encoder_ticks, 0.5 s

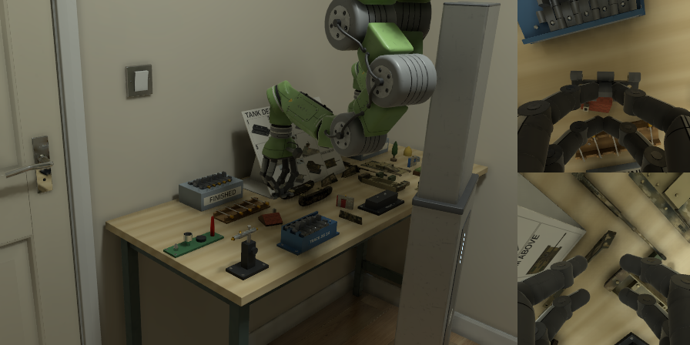R joints 60 -18 64 60 131 133 -136, 282 -542 136, 0 0 -100, -89 -46 0, 29, tips 18 -22 146, 18 23 147, -18 22 147, -18 -22 147. L joints -32 -54 81 73 43 -124 -45, 321 50 128, 1 0 -100, 50 86 0, 6, tips 18 12 146, 18 -10 146, -18 -5 146, -18 5 146. Torso joints 806. Base. Camera -281 1338 658, 43 -84 -33, -88 -47 3
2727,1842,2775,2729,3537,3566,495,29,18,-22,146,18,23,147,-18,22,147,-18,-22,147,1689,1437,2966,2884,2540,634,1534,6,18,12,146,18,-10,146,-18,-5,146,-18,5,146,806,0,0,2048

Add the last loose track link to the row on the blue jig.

2727,1841,2779,2729,3534,3570,492,29,18,-23,146,18,23,147,-18,23,147,-18,-22,147,1439,1338,2893,3057,2552,624,1139,0,18,-3,138,18,12,134,-18,18,133,-18,-18,133,804,0,0,2048
